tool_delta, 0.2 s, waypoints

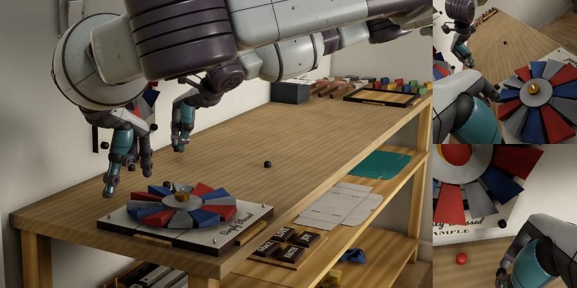R -87 479 1746, -21 98 -5, -38 -4 93, 2, tips 21 41 153, 24 73 155, 9 54 86. L -163 437 1313, 0 100 0, -42 0 -91, 85, tips 21 14 152, 22 -129 153, 8 -54 93. Base. Camera 531, 1 27 96, 100 -2 0

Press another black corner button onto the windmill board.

R495440486506501475498t500504499i500497499m500500500 L501500500500500500501t500500500i500500500m500500500 B500500500
